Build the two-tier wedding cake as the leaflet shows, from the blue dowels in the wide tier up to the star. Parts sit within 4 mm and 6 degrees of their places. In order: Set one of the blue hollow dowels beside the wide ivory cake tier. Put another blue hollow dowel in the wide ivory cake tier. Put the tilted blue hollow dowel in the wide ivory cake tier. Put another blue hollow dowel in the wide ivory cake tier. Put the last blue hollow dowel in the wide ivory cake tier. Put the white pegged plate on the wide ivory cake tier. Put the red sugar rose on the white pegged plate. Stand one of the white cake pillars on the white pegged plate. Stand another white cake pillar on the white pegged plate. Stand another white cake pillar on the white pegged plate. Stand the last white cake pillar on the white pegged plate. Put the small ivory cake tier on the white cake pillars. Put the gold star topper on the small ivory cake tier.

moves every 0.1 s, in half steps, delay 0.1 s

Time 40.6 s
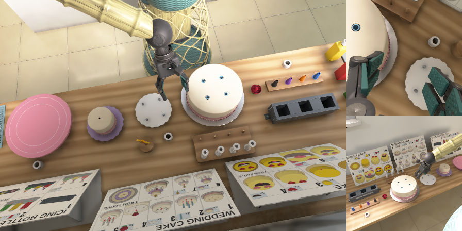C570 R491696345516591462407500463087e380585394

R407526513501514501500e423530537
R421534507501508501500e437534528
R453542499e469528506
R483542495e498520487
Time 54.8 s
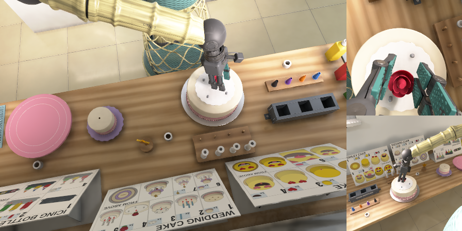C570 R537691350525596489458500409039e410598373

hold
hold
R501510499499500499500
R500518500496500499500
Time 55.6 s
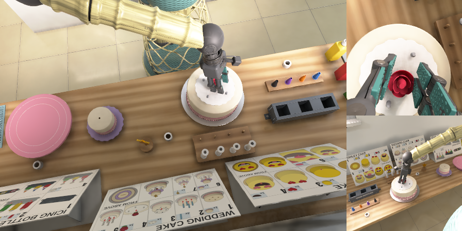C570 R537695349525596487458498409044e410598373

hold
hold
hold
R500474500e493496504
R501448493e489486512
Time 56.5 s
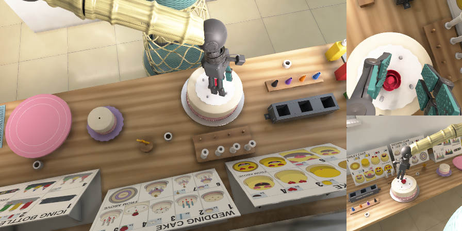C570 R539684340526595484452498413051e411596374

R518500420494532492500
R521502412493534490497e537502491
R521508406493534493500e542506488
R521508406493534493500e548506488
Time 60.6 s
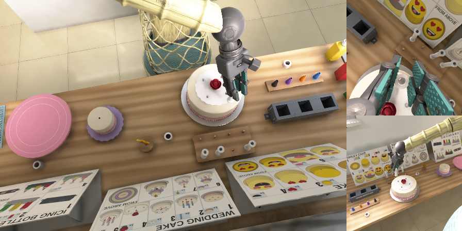C570 R547671336526589463419499442023e420581381

R499536524
R500530506
hold
hold
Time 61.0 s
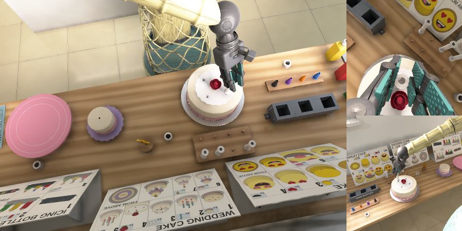C570 R546677341526590464419500441023e420581381

hold
hold
R500502500
R501506501
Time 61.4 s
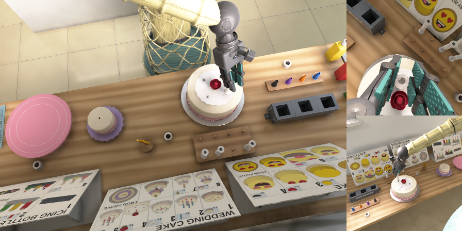C570 R546677341526590464419500441023e420581381

R501510501
R501512501
R501512501
R500510500
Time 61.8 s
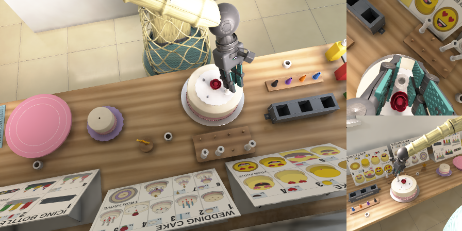C570 R546678342526590464419500441023e421582380

R500510500
R500512503
R500510503500500500515
R500504500
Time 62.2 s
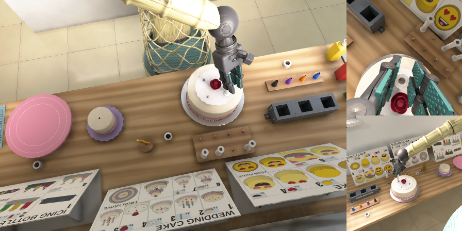C570 R546681342526590464419500441023e422582380

hold
hold
hold
hold
R497474497e489498503
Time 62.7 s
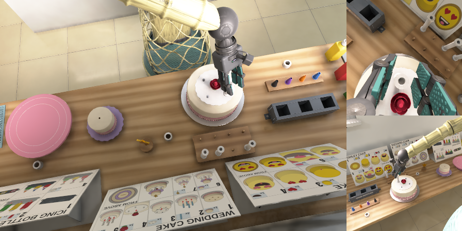C570 R546681342526590464419500441038e422582380

R494454489500502500500e482494507
R487464459500504500500e482502502
R480488425500506500503e487516490
R479510407500510500500e494526483
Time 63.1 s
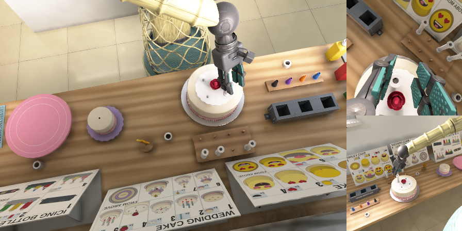C570 R545675338525590464419500442038e419582380

R479520407500510500500e502530480
R480522411500510500500e505530480
R479524410500510500500e507532479
R480528408497510500500e511534477
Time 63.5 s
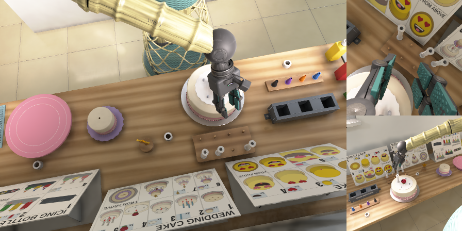C570 R540678317523590463415500448041e418589376

R483532411497510500500e514534477
R487538424500508500500e518534478
R490546438500506500500e517534480
R494546461497504500500e514530483
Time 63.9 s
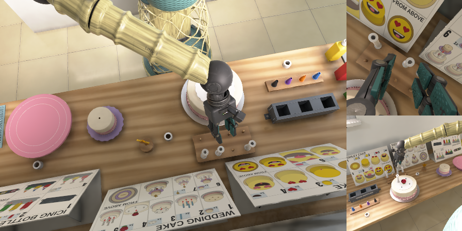C570 R536687296520590462411500454041e422599370

R500536480
R504520496
hold
hold
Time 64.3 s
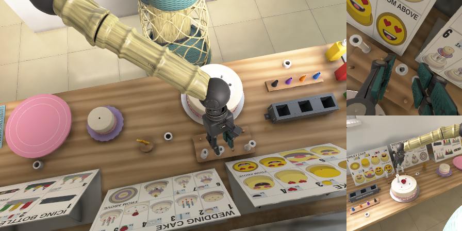C570 R535693292519590461410500455041e424601368

hold
R505518486
R512536473500500500496
R514544477
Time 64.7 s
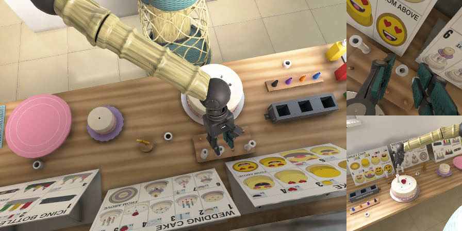C570 R536695291519590460410500456041e425602368

R507536487e511524488
R501518499
R500506500
hold
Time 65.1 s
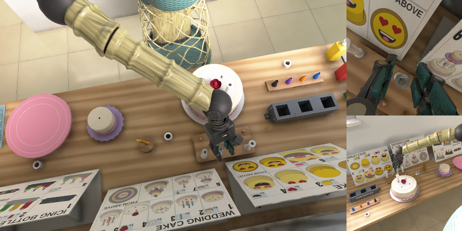C570 R537702287519590461410500456037e428607365

R500498500500500500463
R500498500
hold
hold
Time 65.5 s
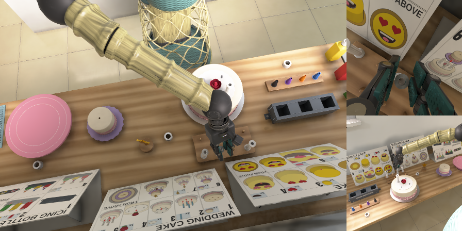C570 R538702287520590461410500456023e428607365

hold
hold
R500474500
R500448503
R497426517e482468516
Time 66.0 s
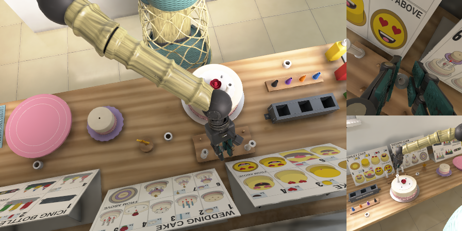C570 R538699287520590461410500456023e427604366

R494420535500498500500e471462522
R487426554e464452529
R484440571501496501500e462454530
R484454582501496501500e460458530
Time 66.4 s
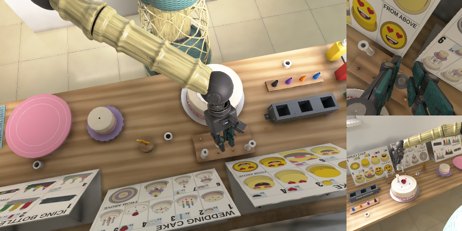C570 R535683296520590460411500454023e420595372

R486464587503496500500e460460530
R486468589503496500500e461462532
R486472592501496501500e461466532
R485476594501496501500e464470532
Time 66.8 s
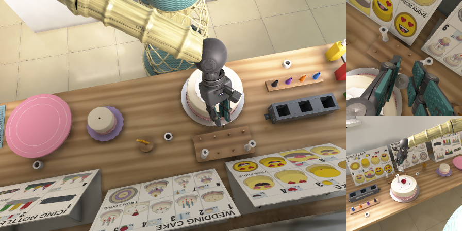C570 R532675313521590461412500452023e413588378

R486480592501494501500e465472530
R487494585e474478525
R490510571503498500500e482486516
R495526543e493498504
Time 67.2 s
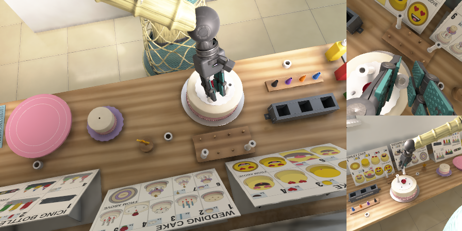C570 R529671335522590462414499449023e405581385

R497534517e503506494
R500524503
R501508501
hold
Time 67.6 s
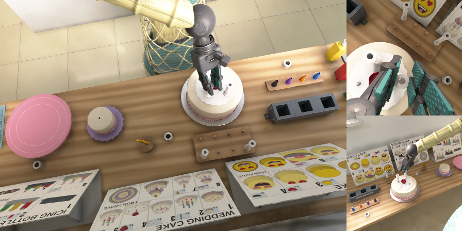C570 R528677338522590463414500449023e405582385

hold
hold
R501504499499500501500
R501506499
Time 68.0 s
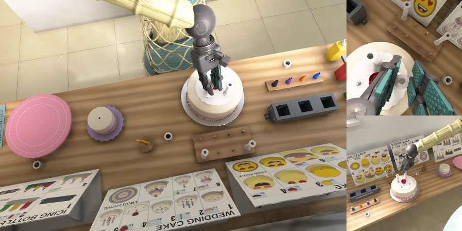C570 R528677339522590463414500449023e405582385

R501508501
R500510500
R500510500
R501510501
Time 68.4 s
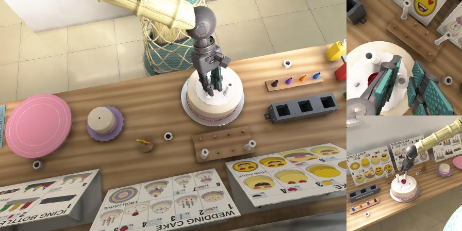C570 R528679338522590462414499449023e406582384

R501510501
R500510500500500500515
hold
hold
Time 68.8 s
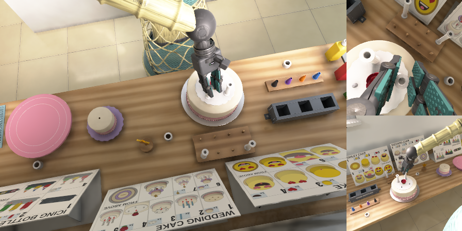C570 R528681338522590462414499449036e407582383

hold
hold
hold
R501476499e494496506
R508456491e496492507
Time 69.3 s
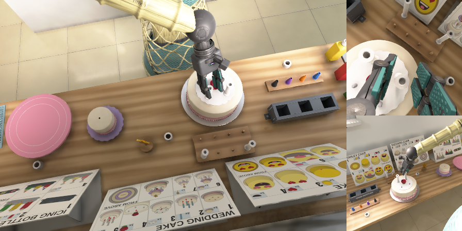C570 R528681338522590462414499449038e407582383

R529468464500498500500e522502491
R553496434500498500503e552516472
R564514420500498500500e564526465
R565516421e566532464
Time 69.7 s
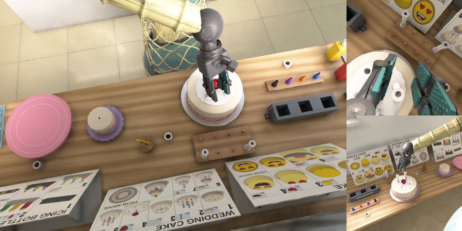C570 R534675331522590462415499448040e412583381

R562516427499498499500e567534465
R565522427e569538466
R567532428499498499500e570542468
R564538431497496497500e569546469
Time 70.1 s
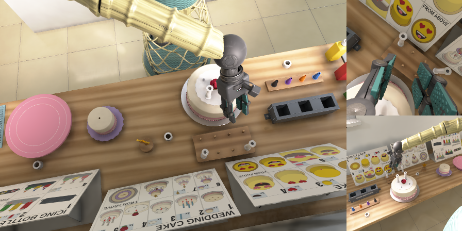C570 R550680312523590463415500447041e431594372

R557540438e563548472
R549542447e556548476
R535542464
R519536480
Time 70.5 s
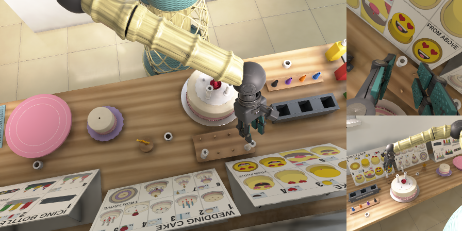C570 R561688300524590463416500445041e441602367

R507520493
hold
hold
R500500500500498500500
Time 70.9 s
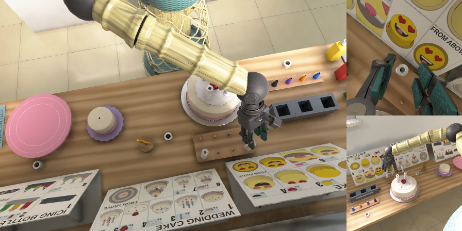C570 R564693297524590463416500445041e445605366

R500500500
hold
R503502500
R508518489
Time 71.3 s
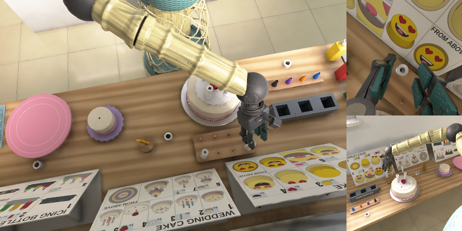C570 R564693297525590463417500445041e445605366

R517534477500500500496
R515542479e522532488
R508538489e513526490
R503520497e506514494
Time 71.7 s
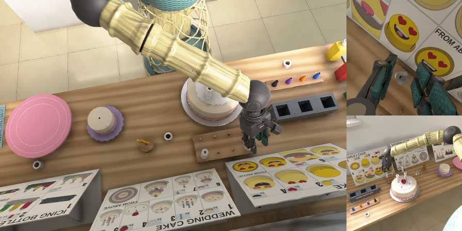C570 R566700293525590463417500445037e449610364

hold
hold
R500498500499500501463
hold
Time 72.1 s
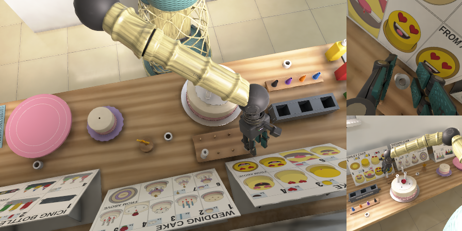C570 R567703293525590463417500445037e449612363

hold
hold
hold
hold
R499470501
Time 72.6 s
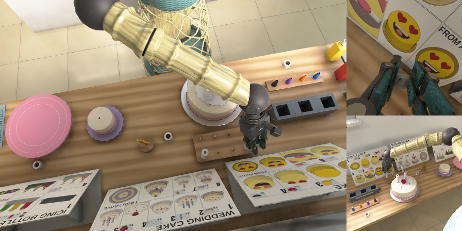C570 R567702293524590463417500445023e450611363

R500440506
R499420527e480460514
R497420552500498500500e471452519
R494428572e468444525
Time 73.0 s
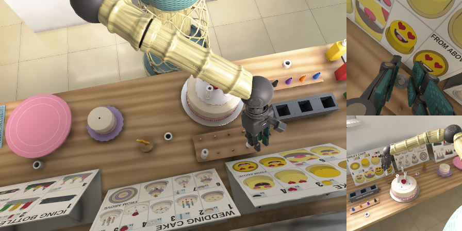C570 R566689297525589462417500445023e445602367

R493438585503496500500
R492446592
R489452595501496501500e465446530
R486458598501494501500e464454529
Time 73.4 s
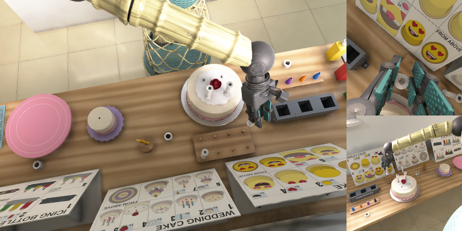C570 R565677313526589463418500443023e440592372

R482462599e462454530
R476468599501496501500e461456532
R471476600501494501500e458460532
R459488597e452468529
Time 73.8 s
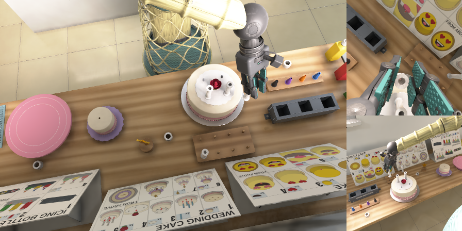C570 R560669335527589464420499440023e432582379

R448502591503496500500e447476526
R441518579503496500500e444486521
R442532563501496501500e449496512
R460542539
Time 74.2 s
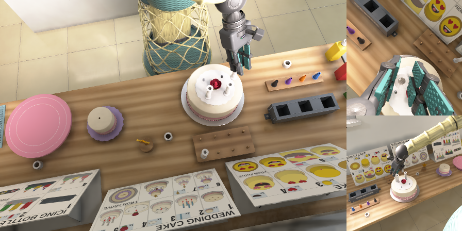C570 R548669356528589465422500437023e418576386

R481542520
R494526509
hold
hold
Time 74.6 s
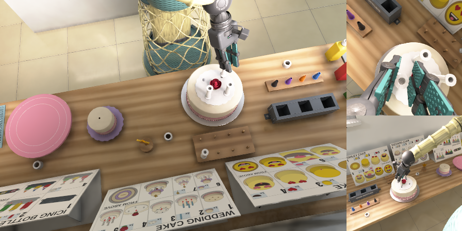C570 R544676360528590465423499437023e417576385

hold
hold
R500504500
R500510500
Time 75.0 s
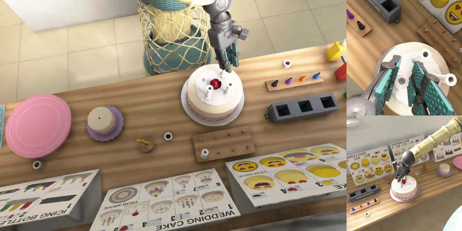C570 R544676360528590465423500437023e417576385

R500512500
R500512500
R499510501
R500510503
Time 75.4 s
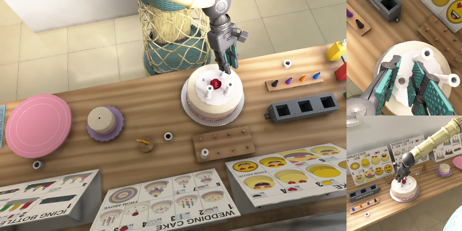C570 R543679360528590465423500437023e418577385

R501510501
R500510500500500500515
R500508500
hold
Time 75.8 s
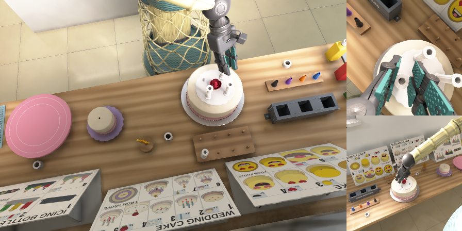C570 R543682360528590465423500437035e419577384

hold
hold
hold
R496474496e485500505
R490452487500502500500e473494510
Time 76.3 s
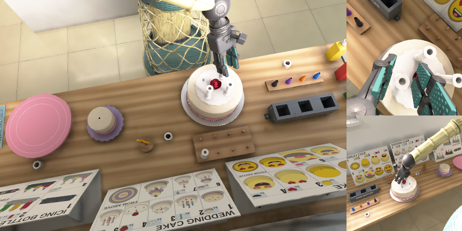C570 R543681360528590466423500437038e418577384

R481456459500504500500e468500508
R473472430500506500500e469512498
R470492410500510500500e474520492
R470508407500512500500e486524486
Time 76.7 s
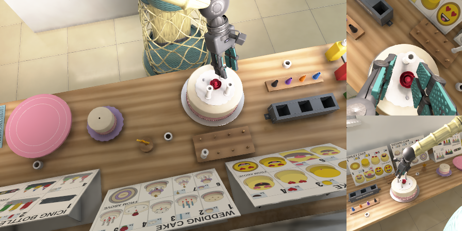C570 R539673351527590465421500439038e412578385

R472516409500512500500e491526483
R470516407500514500503e494526483
R470520407499514501500e498528482
R472522409499512501500
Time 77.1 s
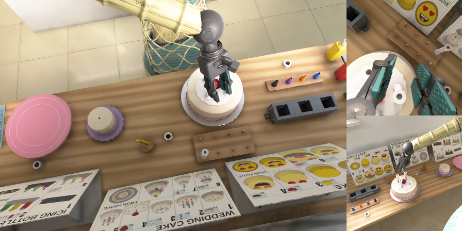C570 R533676330524590463415500447041e409584381

R473522410500512500500
R473522410499512499500e504528482
R473522410497512500500e505530480
R473528413499512501500e510532479
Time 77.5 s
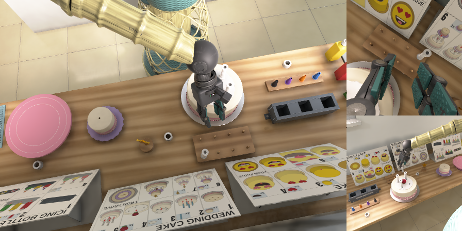C570 R526680310520590462411500455041e410590377

R477536423499510501500e512532479
R485542435497506500500e512534479
R495542459
R501536482
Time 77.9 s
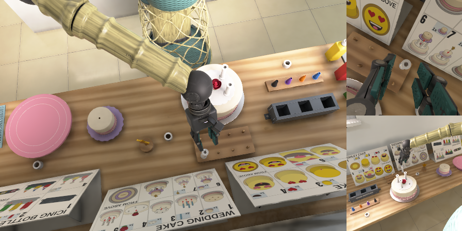C570 R521689291517590460408500461041e413600371

R504520496
hold
R500500503500500500500
hold
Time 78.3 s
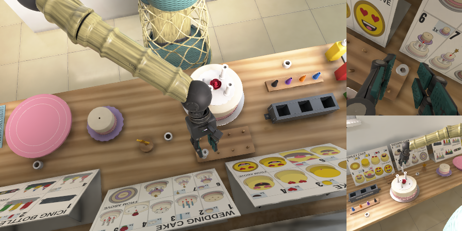C570 R521693290517590460408500461041e414600371

R501504499
R507518484
R511534474500500500496
R509542476
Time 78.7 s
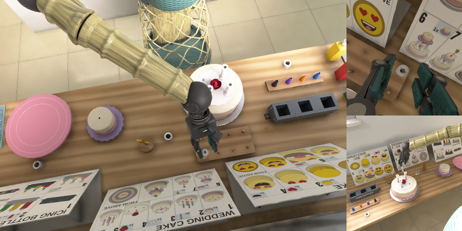C570 R522695288517590460408500461041e415602370

R507536487e513524487
R503520497
hold
hold
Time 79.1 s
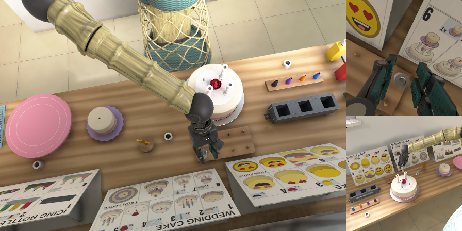C570 R523703285517590460408500461037e418606367

R500498500500500500463
hold
hold
R501500501
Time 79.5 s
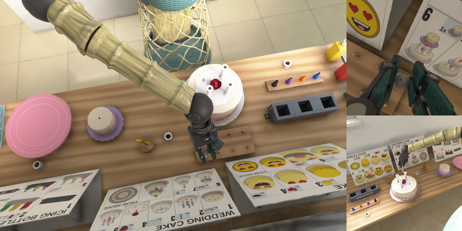C570 R523702285517590460408500461023e418606367

hold
hold
hold
R500472500
R499440504e489476512
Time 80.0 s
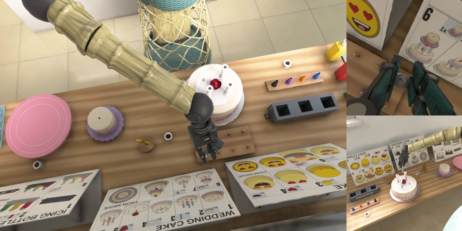C570 R523701285517590460408500461023e418605368

R496418524e476464522
R492418548500496500500e467456529
R488428570500494500500e457452536
R483442584501494501500e450456538
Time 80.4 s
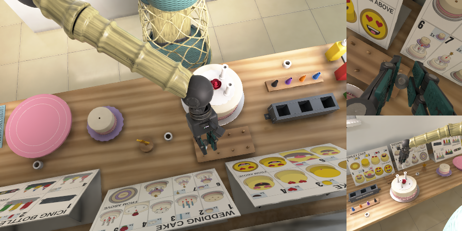C570 R521683294518590460409500459023e410596374

R480456592501492501500e447462538
R479464597503492500500e446466539
R481470601503492500500e448470539
R485472602501492501500e454472536
